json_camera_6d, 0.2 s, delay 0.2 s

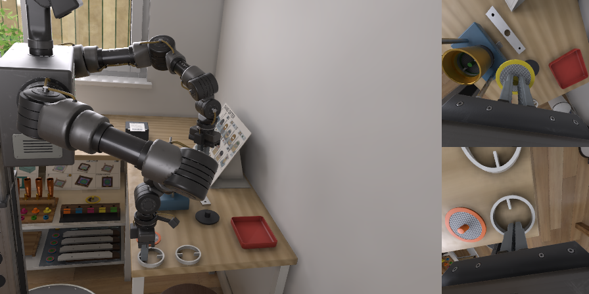R -238 336 1138, -12 91 39, 25 41 -88, 3. L -70 48 1368, -12 91 39, 82 31 -47, 12. Base. Camera 1556, 13 -91 -39
{"right": {"position": [-0.238, 0.336, 1.138], "rotation": [0.960, 0.009, 0.279, 0.250, 0.413, -0.876], "gripper": 0.003}, "left": {"position": [-0.070, 0.048, 1.368], "rotation": [0.554, -0.264, 0.790, 0.824, 0.310, -0.474], "gripper": 0.012}, "base": [0.000, 0.000, 0.000]}

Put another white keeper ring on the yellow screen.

{"right": {"position": [-0.238, 0.337, 1.138], "rotation": [0.960, 0.009, 0.279, 0.250, 0.412, -0.876], "gripper": 0.000}, "left": {"position": [-0.152, 0.005, 1.404], "rotation": [0.568, -0.258, 0.782, 0.814, 0.315, -0.488], "gripper": 0.000}, "base": [0.000, 0.000, 0.000]}
